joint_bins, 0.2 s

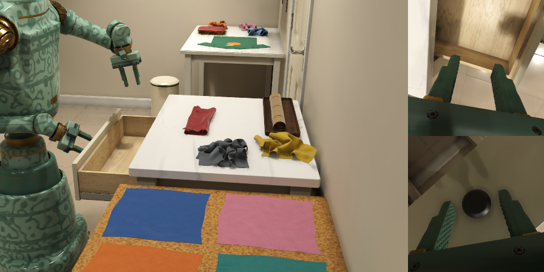R joints -25 11 -34 116 -28 -32 76, 306 -50 721, 78 32 -54, 0 86 51, 55. L joints 65 34 -60 125 114 -143 41, 432 135 933, 22 0 -98, -98 0 -22, 40. Torso joints 295. Base. Camera 890 -1653 1461, -8 92 -38, 100 10 2

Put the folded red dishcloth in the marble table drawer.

122 139 127 145 143 118 126 128 128 128 128 127 128 128 127 92 128 128 128 128
